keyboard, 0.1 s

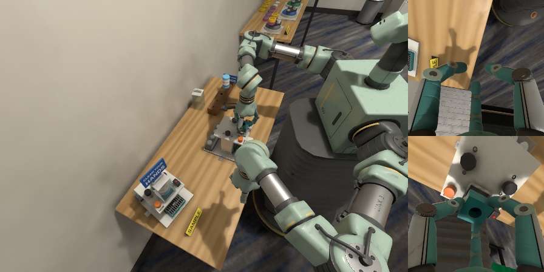R 133 679 582, 0 100 0, 44 0 90, 47, tips 0 -30 146, 28 16 146, -28 16 146. L 96 685 268, 0 100 0, 95 0 31, 35, tips 0 26 146, 22 -13 146, -22 -13 146. Base. Camera 884, -6 79 61, 100 7 0

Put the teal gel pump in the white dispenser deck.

R> f4 x15
